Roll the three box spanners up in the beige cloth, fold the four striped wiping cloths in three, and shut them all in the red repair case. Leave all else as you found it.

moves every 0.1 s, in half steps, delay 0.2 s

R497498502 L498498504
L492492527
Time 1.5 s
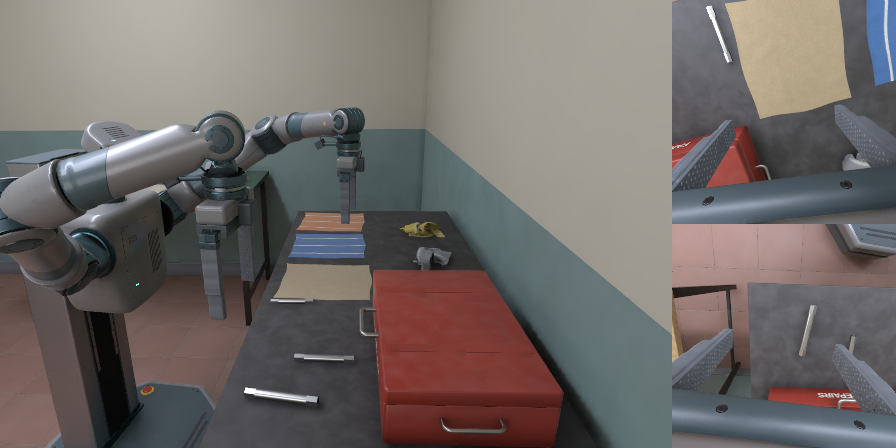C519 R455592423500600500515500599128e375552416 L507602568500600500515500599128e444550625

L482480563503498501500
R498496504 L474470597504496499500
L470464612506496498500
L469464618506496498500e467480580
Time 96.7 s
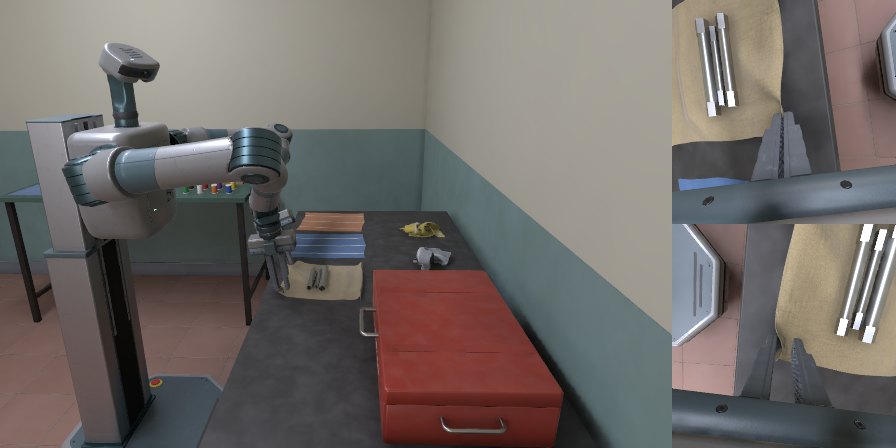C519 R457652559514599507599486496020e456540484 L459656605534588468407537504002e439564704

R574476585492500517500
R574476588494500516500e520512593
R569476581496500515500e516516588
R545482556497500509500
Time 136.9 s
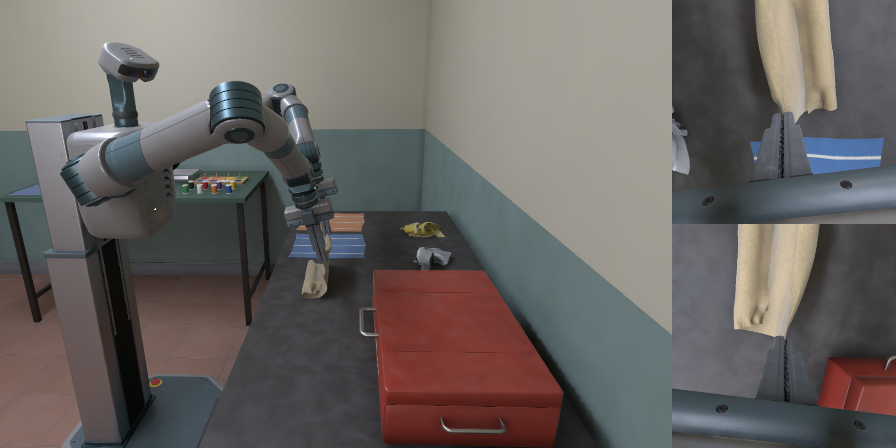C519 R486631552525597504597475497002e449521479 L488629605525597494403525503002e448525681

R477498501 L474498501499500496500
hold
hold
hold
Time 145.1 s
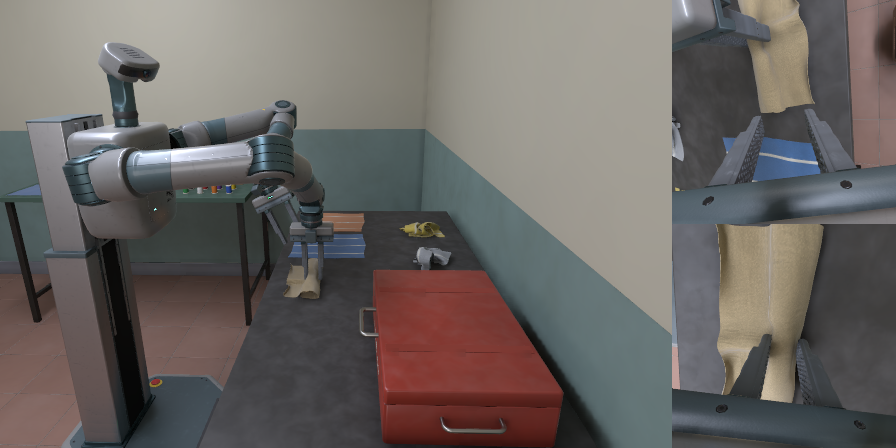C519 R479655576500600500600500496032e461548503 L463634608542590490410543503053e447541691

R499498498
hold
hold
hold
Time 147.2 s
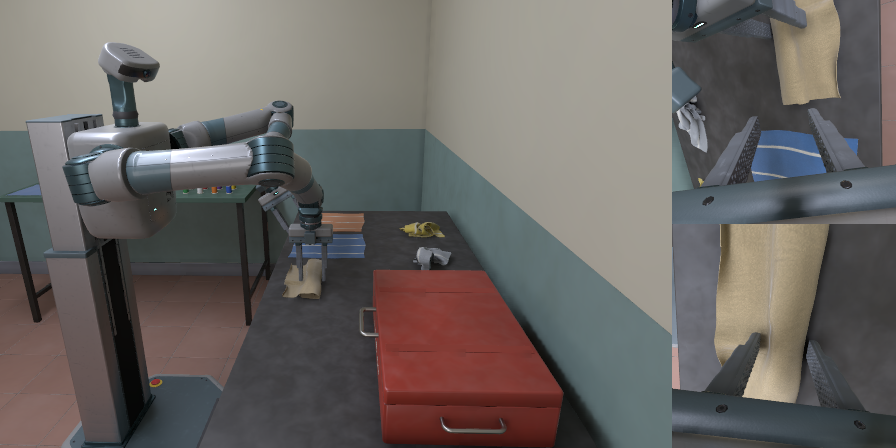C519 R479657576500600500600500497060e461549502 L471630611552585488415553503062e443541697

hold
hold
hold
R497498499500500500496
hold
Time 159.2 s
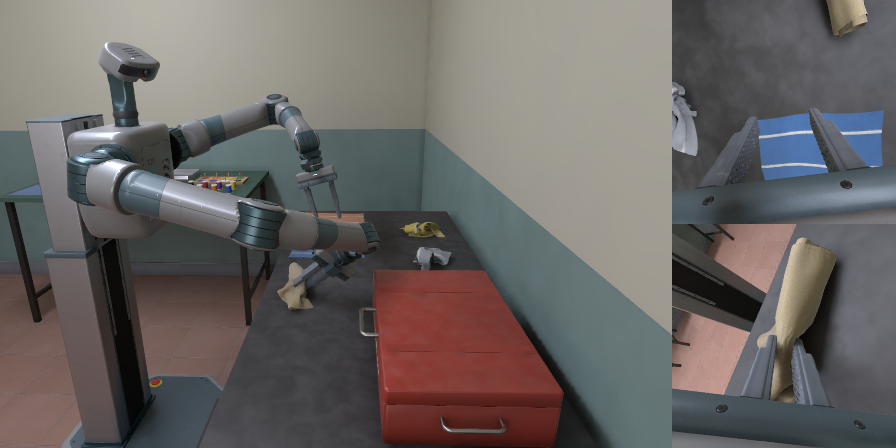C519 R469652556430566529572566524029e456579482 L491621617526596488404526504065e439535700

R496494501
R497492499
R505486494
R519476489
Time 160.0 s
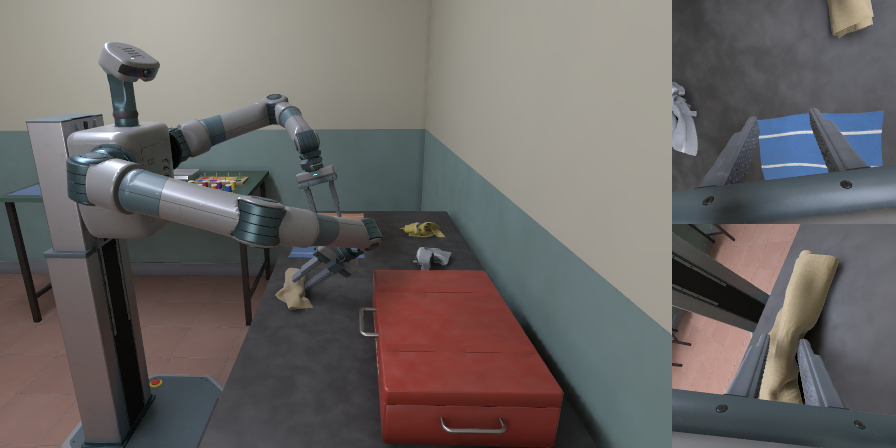C519 R472648554430566529572566524036e456576483 L491621617526596488404526504065e439535700

R517470479498506487500e498464475
R503472472496512473503
R492472467495516465500
R488470465495518460500
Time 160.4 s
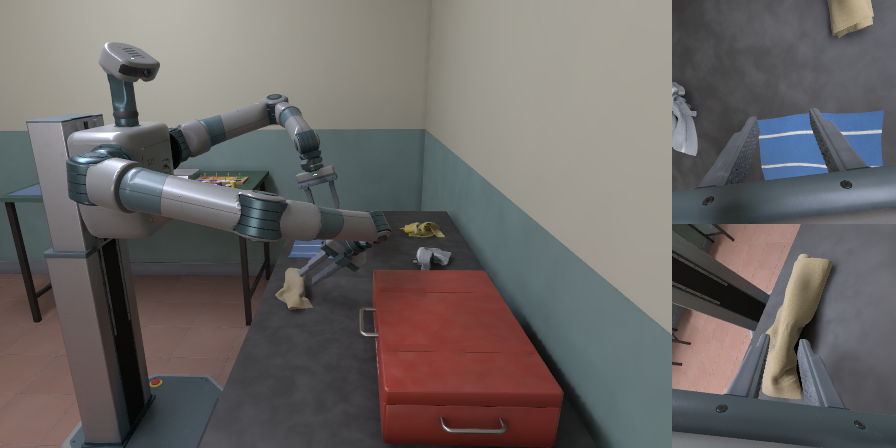C519 R477643552433568530575563522036e456571478 L491621617526596488404526504065e439536700

R486472466495518460500
R489472466495520460503
R489470466496520462500
R489468466497518461500
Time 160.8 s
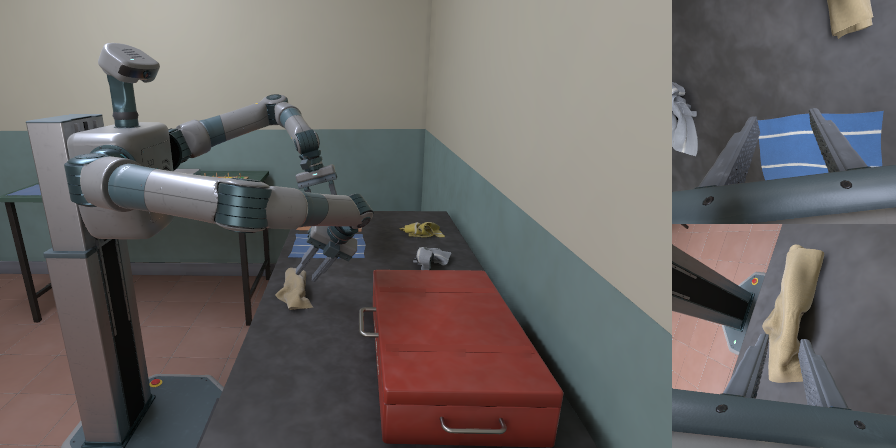C519 R475638546455583533589544512042e448560461 L491621617526596488404526504065e439536700

R488468465497518461500
R489470466496516462500
R491478477496512473500
hold
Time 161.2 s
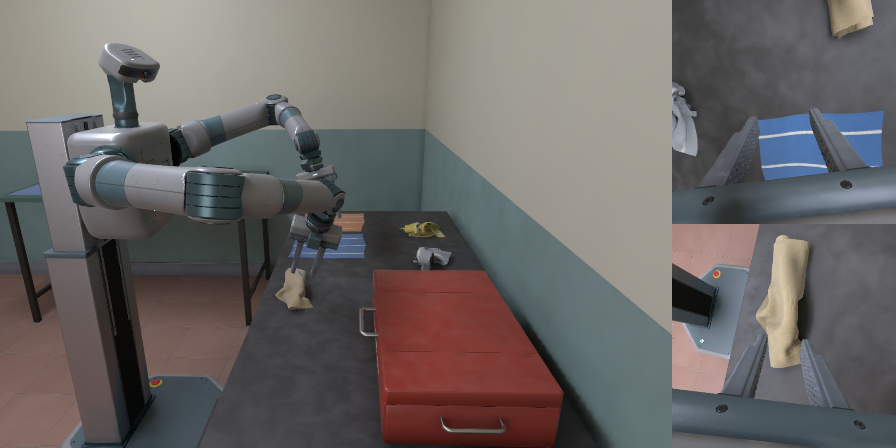C519 R474633540479591535598522501042e439551447 L491621617526596488404526504065e439536700

hold
hold
hold
hold
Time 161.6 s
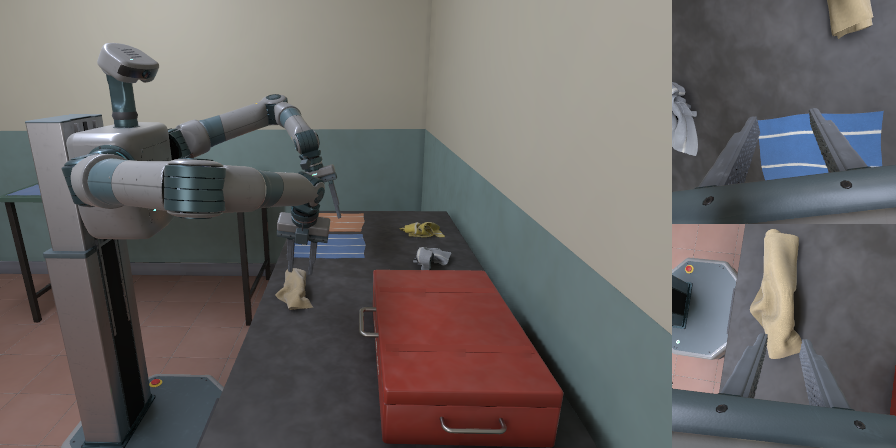C519 R473631538489593535599513497042e436549444 L491621617526596488404526504065e439536700

L494504499493510493506
L493510497487522485511e475524538
L491516497482532481500e464536554
L489516498480534477505e457544558
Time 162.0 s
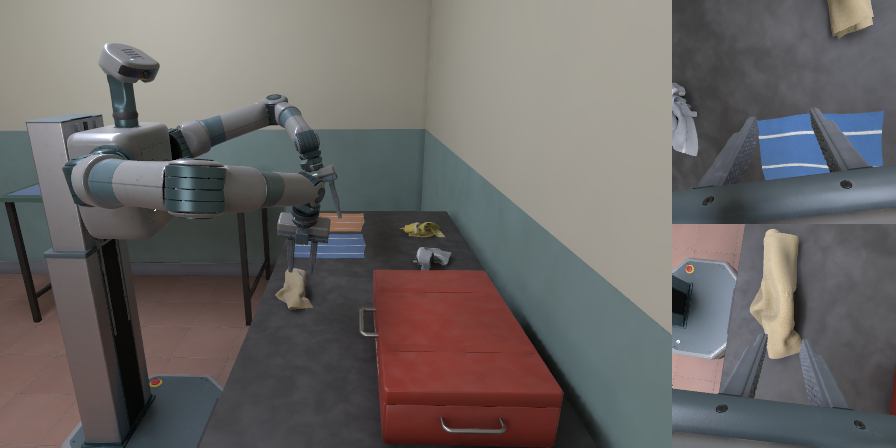C519 R473631538489593535599513497042e436549444 L491621617527595486404528506076e437537702

L488516496478534479500e454548558
L487514495478534479504
L487514495478534479500
L487514495478534479505
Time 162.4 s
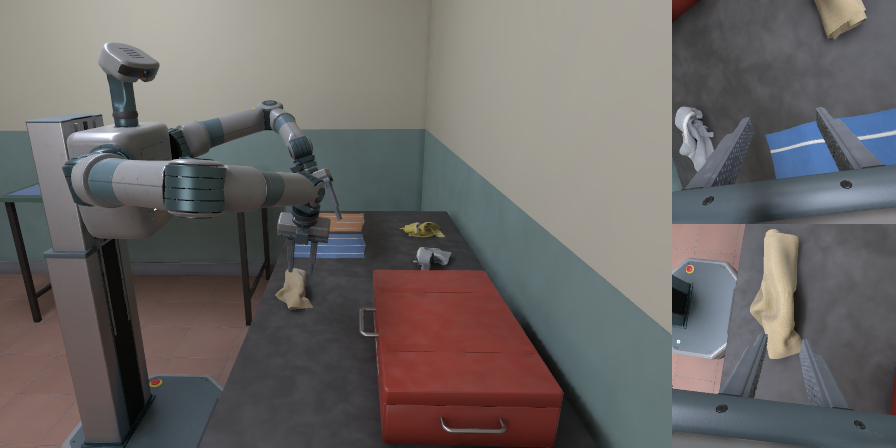C519 R473631538489593535599513497042e436549444 L490625616534589469411541520085e429544712

L485514496478536479500
L485514496480536477505
L485514496480534477500
L484514494478534479505
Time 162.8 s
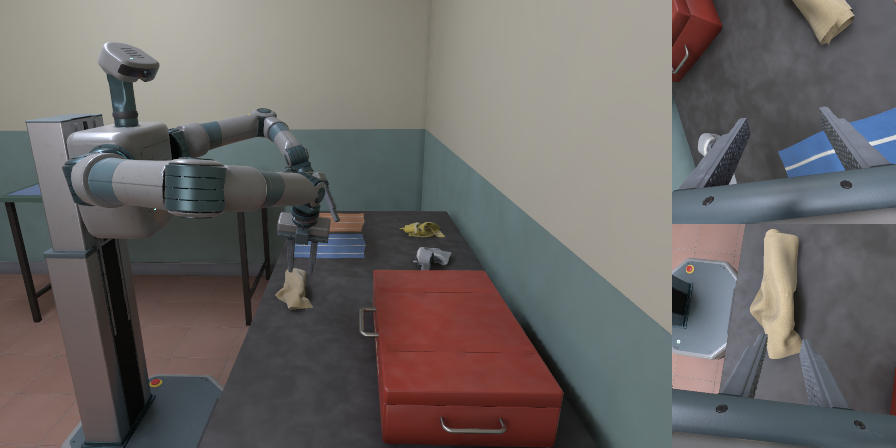C519 R473631538489593535599513497042e436549444 L488627615537579451423555532095e421552720

L482514495478534479500
L483514497478534479504
L484512498480532477500e469552519
Re502496503 L486510497481532479505e471572515
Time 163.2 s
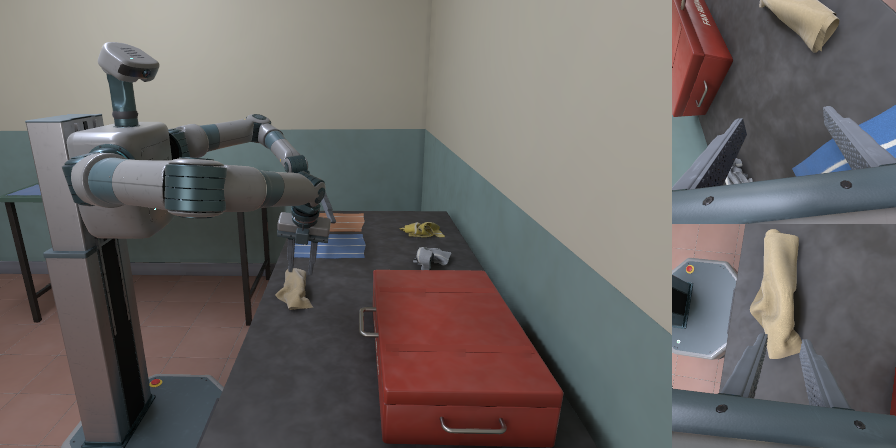C519 R473631538489593535599513497042e436549444 L485630615534566433440570539104e414558725

L483512497481532479500e470582513
L482510498480534477505
L479512497480534477500
L479510497478534479505
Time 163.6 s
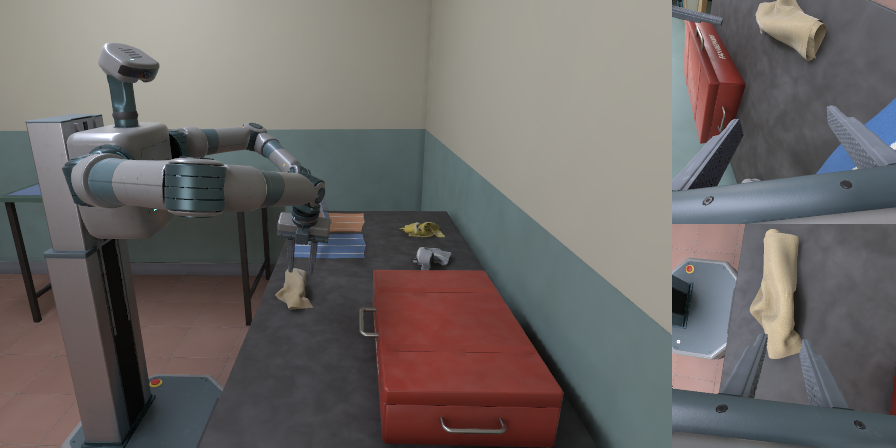C519 R473631538489593535599513497042e436548444 L483633614528556422455579541114e409570727

L481510496478534479500
L479510497477534477505e491582487
L482510498480532477500e492582484
L482508498482528481500e490590478
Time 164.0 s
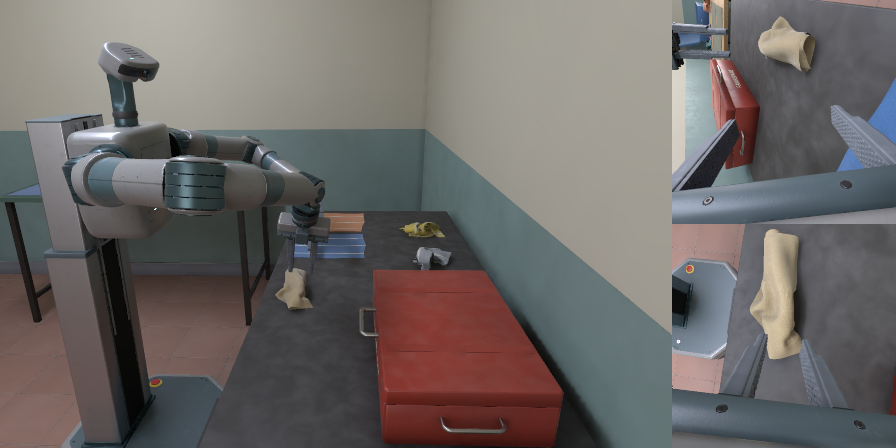C519 R473631538489593535599513497042e436549444 L480635614518543412473589538124e405583727

L483506497484526484504e485602471
L483506497485524486500e480620460
L484508498484524484500e476638446
L485510503484522484500e474644433
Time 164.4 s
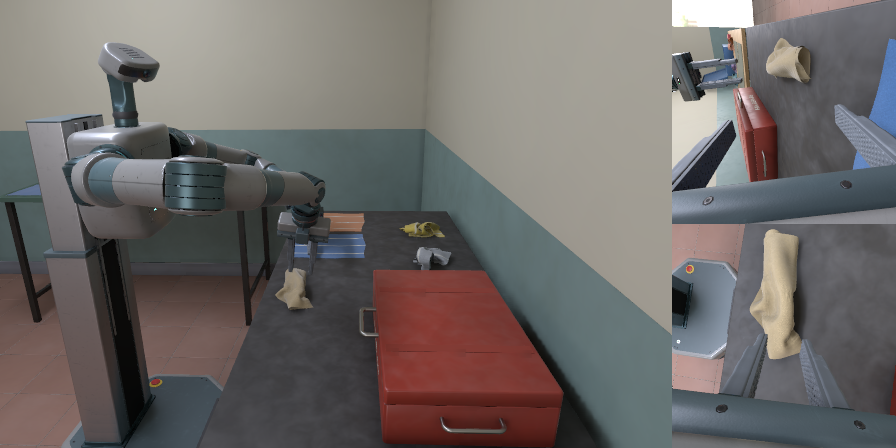C519 R473631538489593535599513497042e436549444 L477637614505531405491595530128e403599723

L489510505489516488500e480612441
Le490564463
L496500501
hold
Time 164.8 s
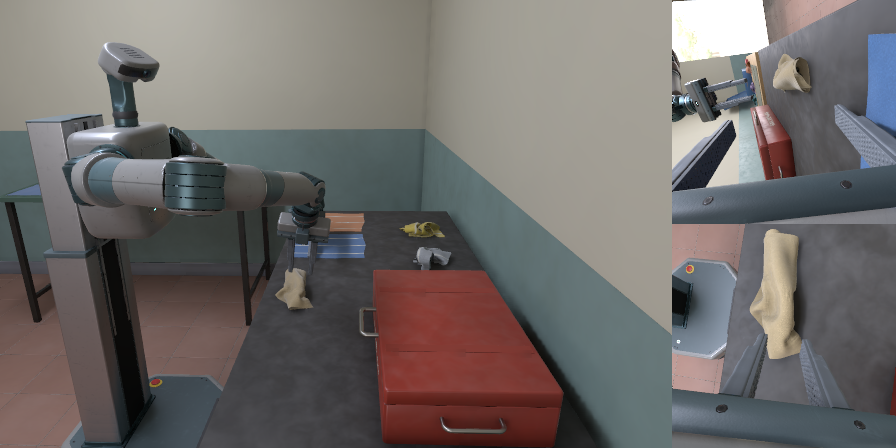C519 R473631538488593535599513497042e436549444 L475639615497525403501597524128e399618714

hold
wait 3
L499496498
hold
hold
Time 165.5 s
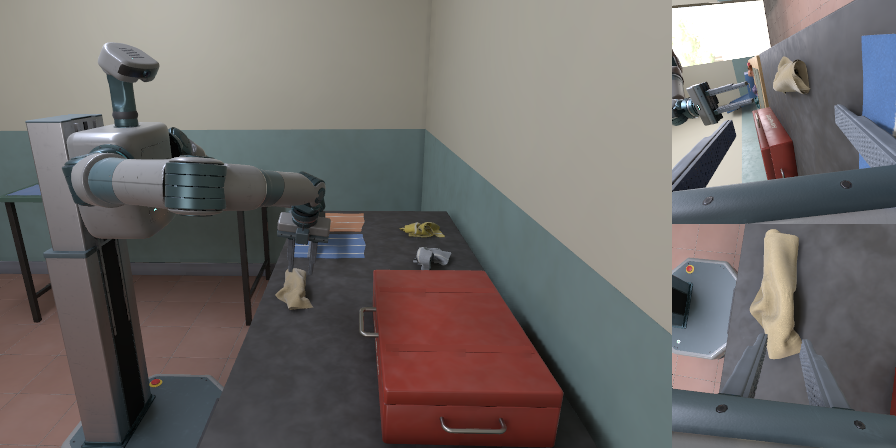C519 R473631538488593535599513497042e436549444 L475639615497524403501597524128e399619714

L499498498
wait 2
R500496490494502487500 L496472505506500501492e502498499
R505492482486504473497 L495446511512500499500e506484508
R506488477480504463500 L494424516516500499492
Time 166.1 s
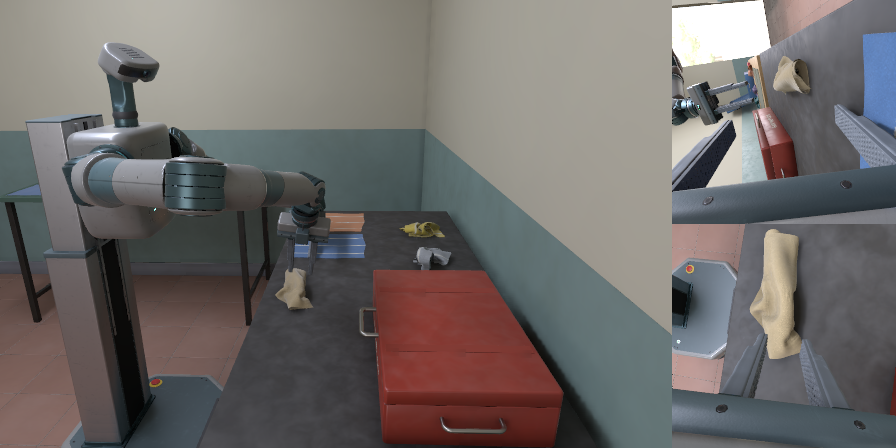C519 R473631538489593534599513497042e436548444 L475638615497525403501597524128e399619714

R506486477477504460500 L492422517517498500500
R508486476477504460500 L487442516518490509492
R509486477479506459493 L481468515520480518500
R508486476479506459500 L478486515518474524492
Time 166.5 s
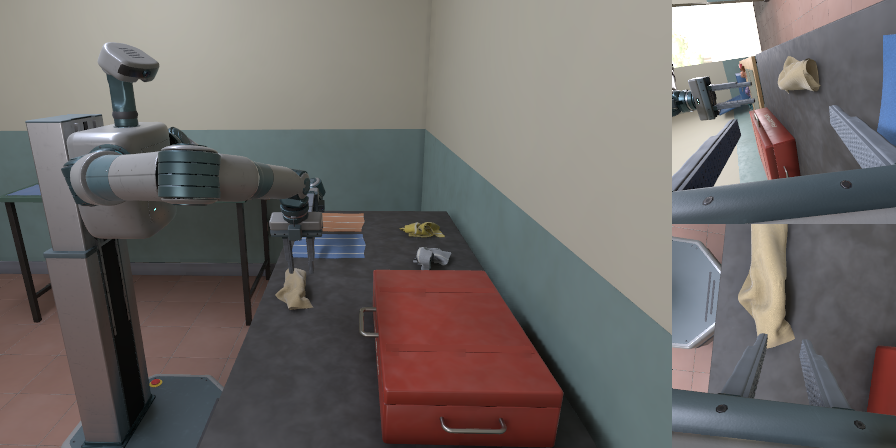C519 R475630534509597524599492494039e434541443 L474627617497533406501594533107e399611718

R508484476479504459500 L476494514520470525500
R508482476477504460500e509482513 L477496516520470525492
R508482476477504460496e515484522 L476496514521470527500
R508482476477506460500 L475496517521470527492
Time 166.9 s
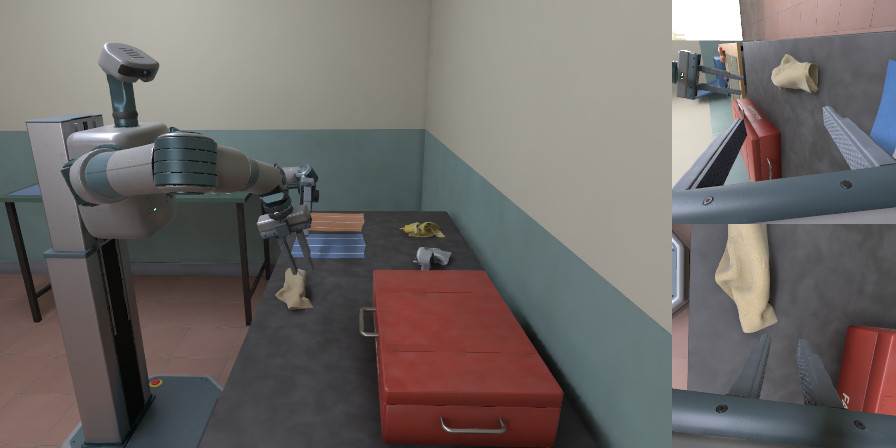C519 R476628530533594512594467494034e434538444 L471624620506544411482589543091e394601726

R506482477480506460500 L475496517521468527500
R504484485486504473500 L475494517521468527496
R502490492493502486500 L474496515521468527493
R499496496 L474494515521470527500
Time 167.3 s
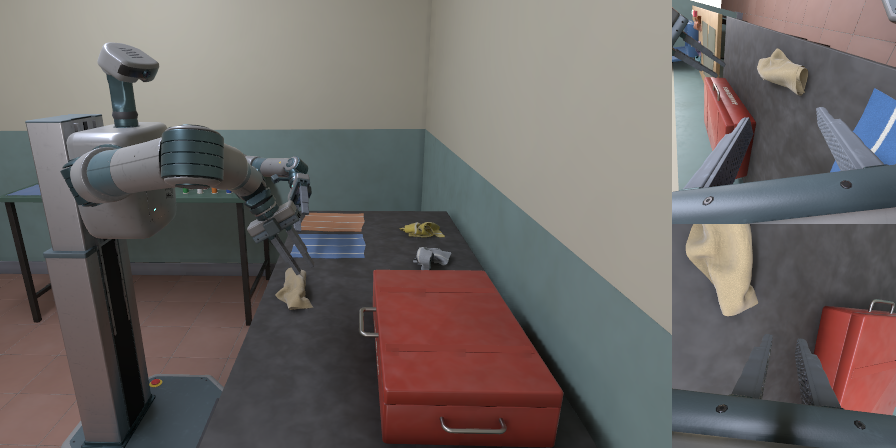C519 R478625526554584500584446496030e437537448 L467624623514556419460578548079e391591731

L472496516519470528500
L474496518521470527500
L472496519521468527496
L472496519521468527500
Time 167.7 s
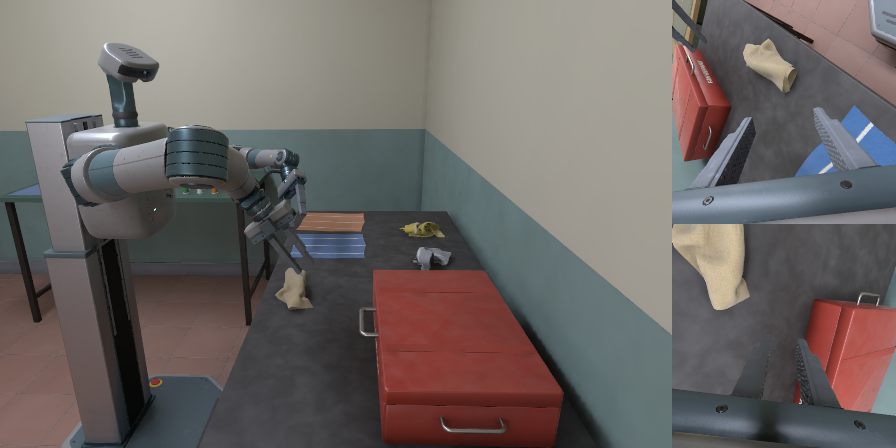C519 R478624526557582498582443497030e437537448 L463624626517568429439564547076e390585733

L471494517521468527497
L471494517521470527500
L470494516521470527500
L469496519521470527500
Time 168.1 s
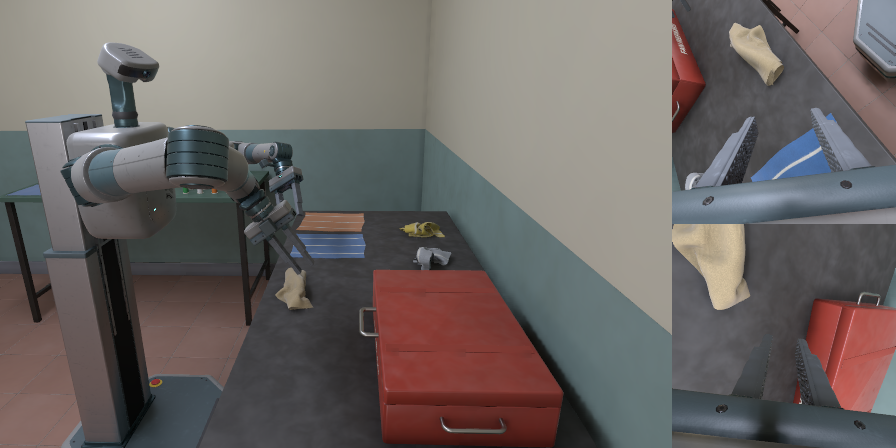C519 R478624526557582498582443497030e437537448 L458623629518579441422548540069e392582732

L469494519521470527496
L469494519522470529500
L468492517522470529497
L468494517521470527500
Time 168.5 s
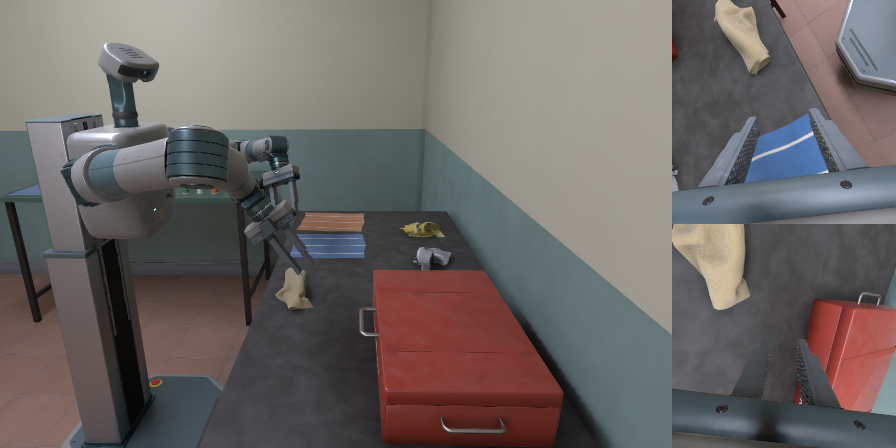C519 R478624526557582498582443497030e437537448 L453622632514588454409530529065e397582731

L468494517521470527500
L466494518521468527500
L468492517521470527500
L477492513515480519500
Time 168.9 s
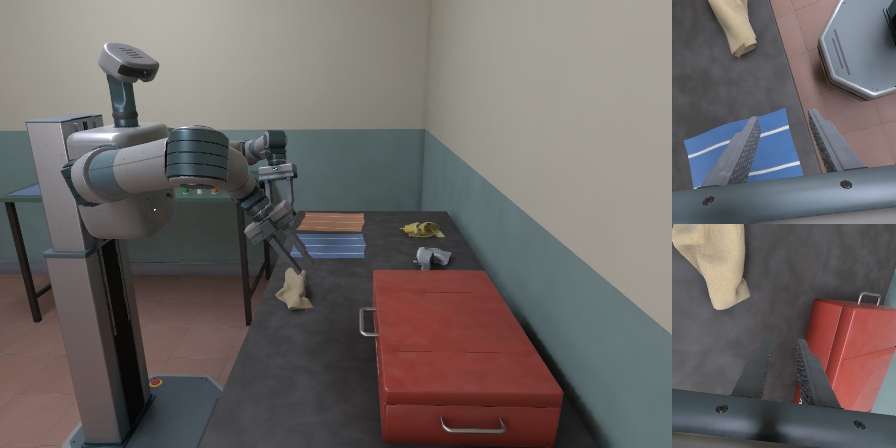C519 R478624526557582498582443497030e437537448 L447622636505595468401509512062e404582728

L486496505508490509497
L494498502502498503497
hold
L499498498500500500500
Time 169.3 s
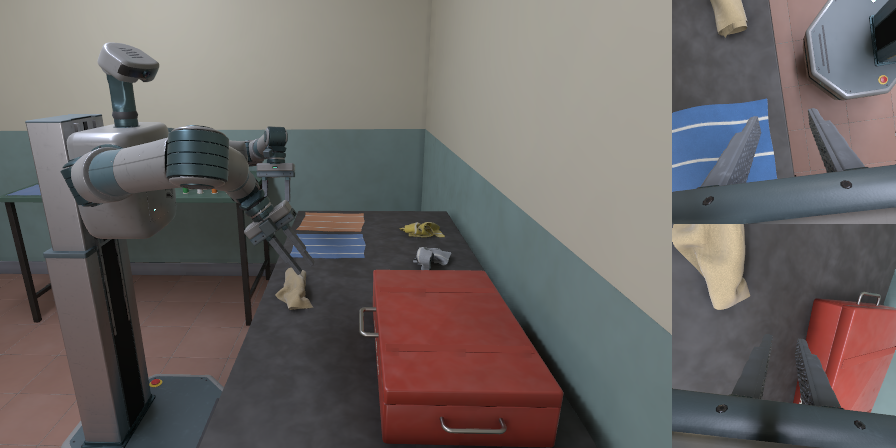C519 R478624526557582498582443497030e437537448 L445621637500597474400501504059e407582726

L499498498
hold
hold
hold
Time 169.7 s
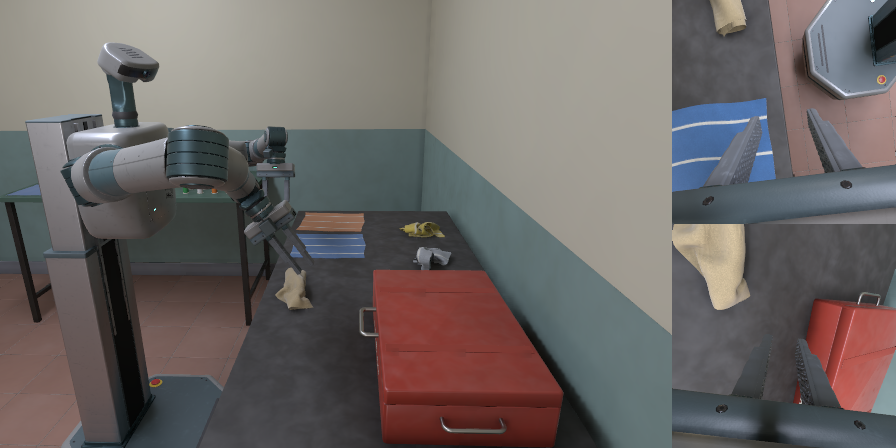C519 R478624526557582498582443497030e437537448 L445621637499597474400500504059e407582726

hold
R500498500
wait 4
B503494500
B509483500
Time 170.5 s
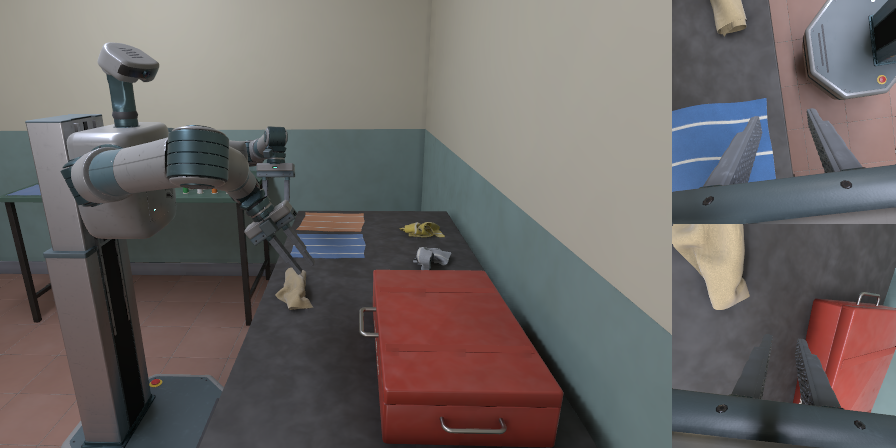C519 R478624526557582498582443497030e437537449 L445621637500597474400500504059e407582726

B516470500
B522460499
R500504490 B527452499
B529447499
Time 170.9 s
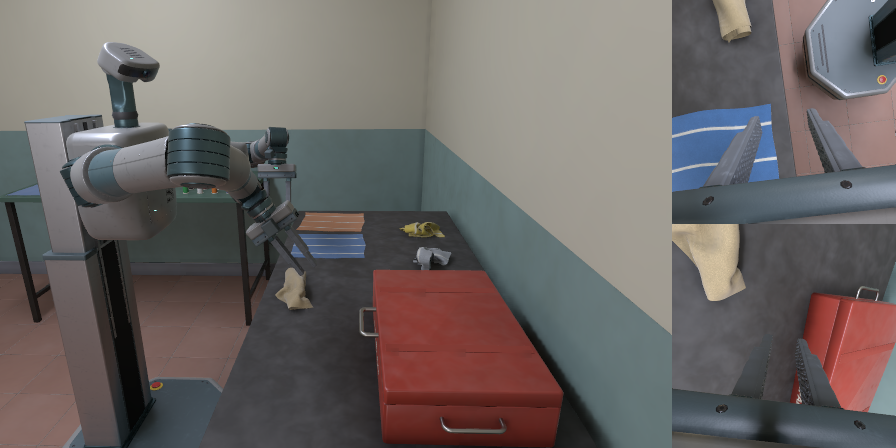C519 R482624518557582497582442497030e442537437 L449621629500597474400501504059e414582714

B530444499
B530445499
B528449499
B524455499
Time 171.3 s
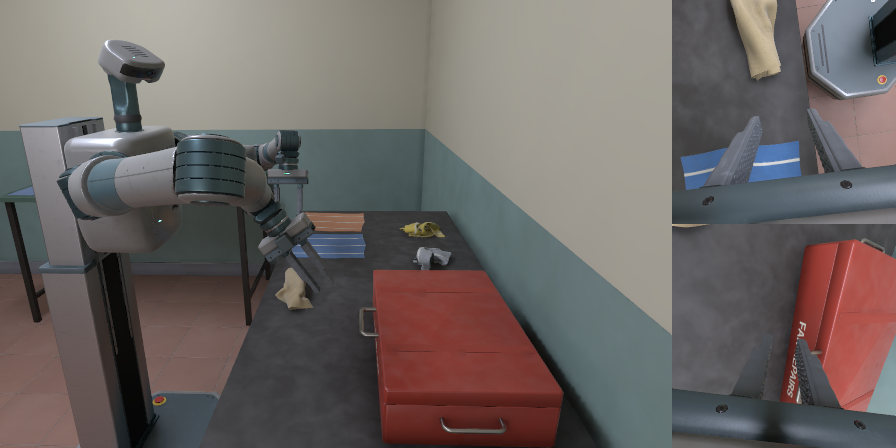C519 R494624493557582497582443497030e454537413 L461621605499597474400500504059e425582691

B520463500
B514474500
B507487500
hold
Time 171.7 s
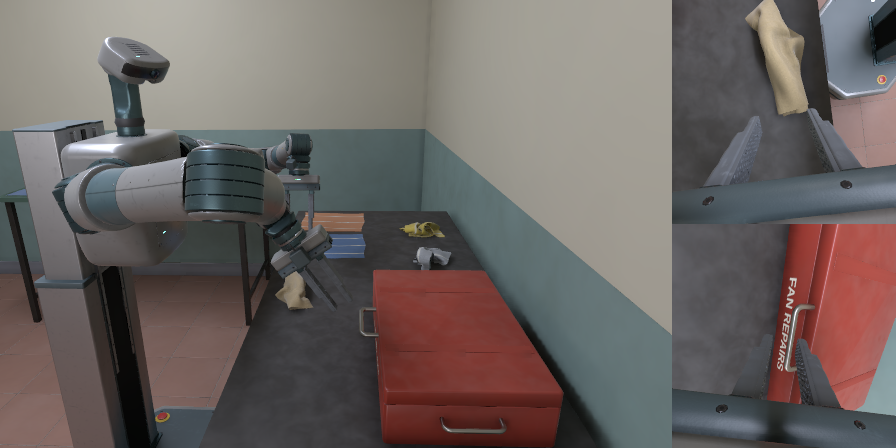C519 R503625474557582498582443496030e462537397 L470621586499597475400500504059e434582675

hold
hold
hold
hold
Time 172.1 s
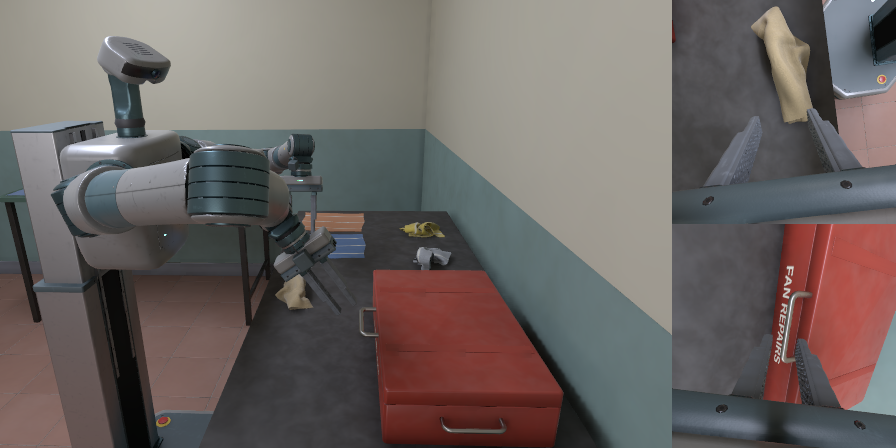C519 R503624473557582497582442497030e463537396 L470621585500597474400501504059e434582674

hold
hold
hold
R521524503500500493497
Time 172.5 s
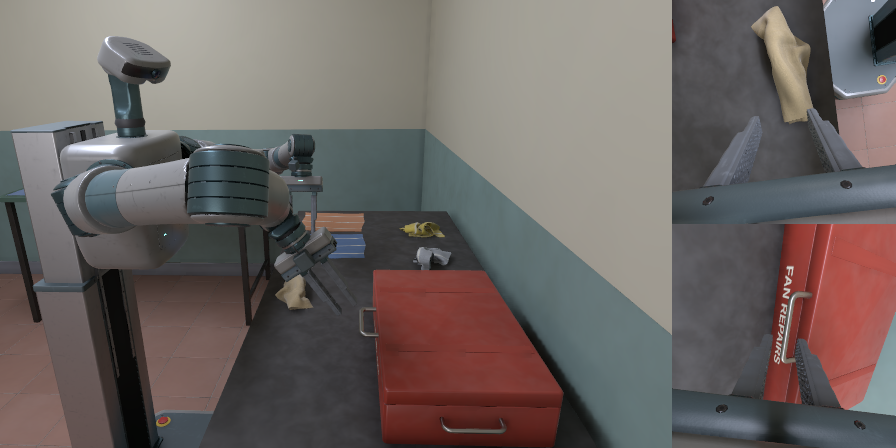C519 R504624473557582497582443496030e463537396 L471621585499597474400500504059e434582674

R542550505499498488500
R546558503
R536546500
R526530499501500497500
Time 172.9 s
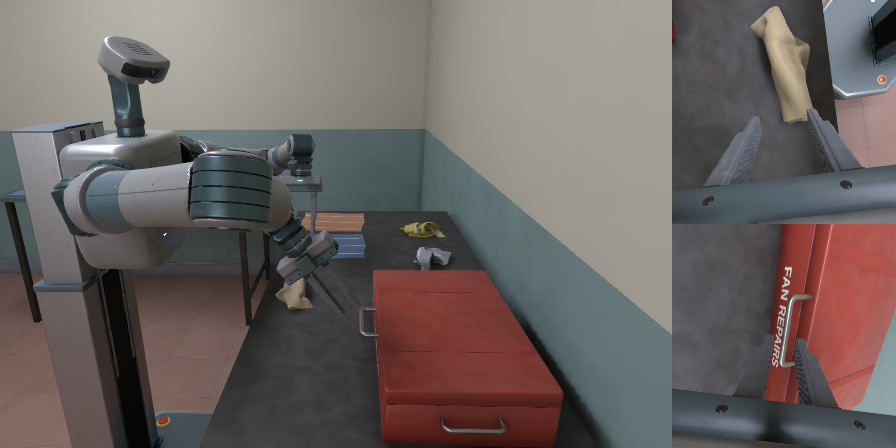C519 R508629474560580497580440497027e465544397 L471621585499597474400501504059e434582674

R519524499e508514509
R512516499e506508505
hold
hold
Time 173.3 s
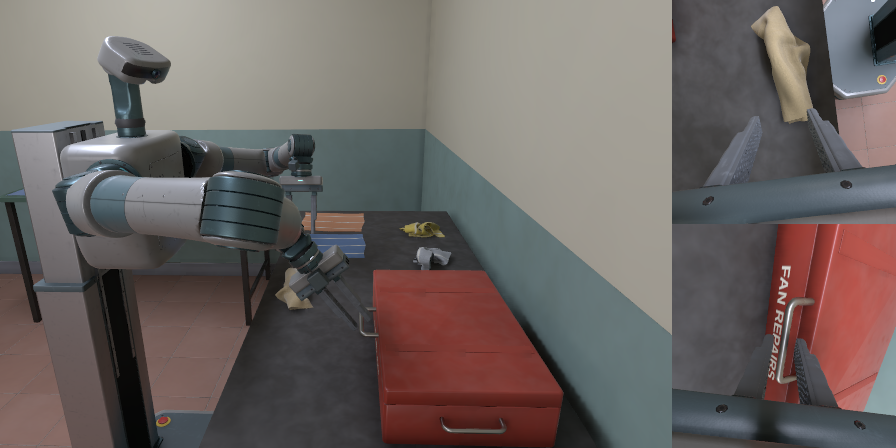C519 R513635474561579497579439497027e467547398 L471621585499597474400501504059e434582674

hold
hold
R499498498500500500497
hold
hold
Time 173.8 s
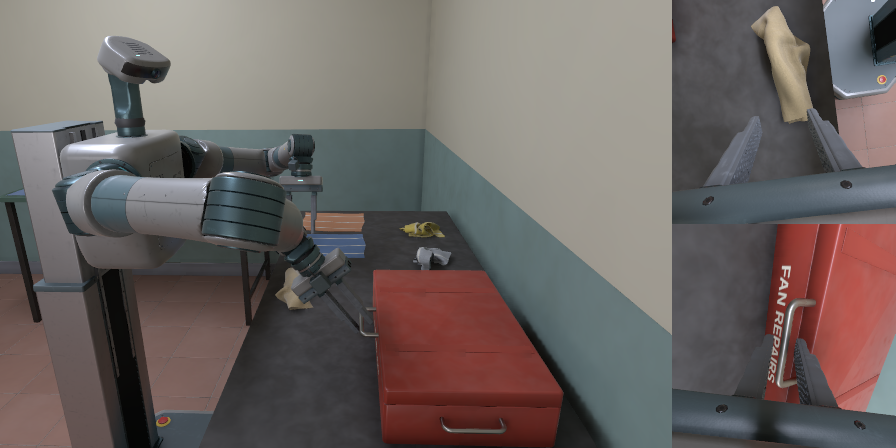C519 R513636474561579498579438497027e467547398 L471621585499597474400500504059e434582674

R497498499500500500497
hold
R497498499500500500497
hold
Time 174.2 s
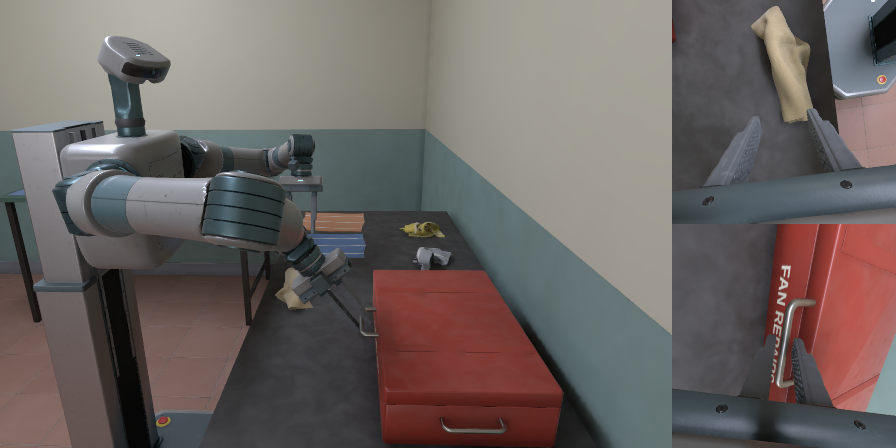C519 R513636474561579497579439497021e467547398 L471621585499597474400500504059e434582674

R499498498500500500497
hold
R499498498500500500497
hold
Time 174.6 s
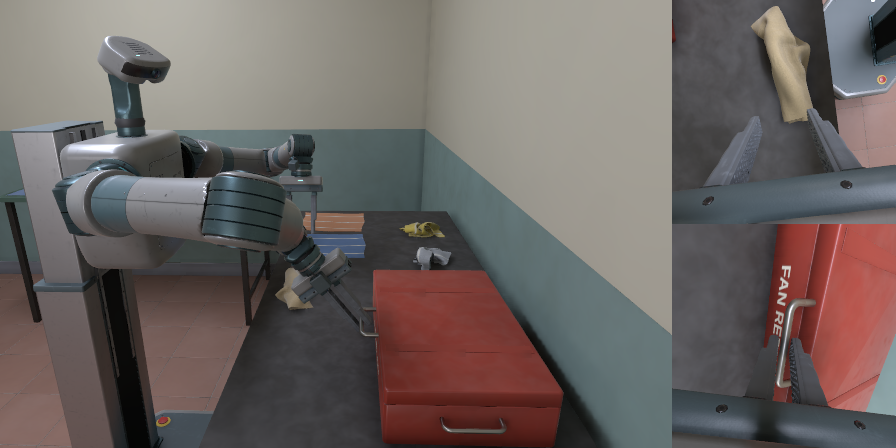C519 R513636474561579497579439497015e467547398 L471621585499597474400500504059e434582674

R497498499500500500497
hold
R497498499502500499497
hold
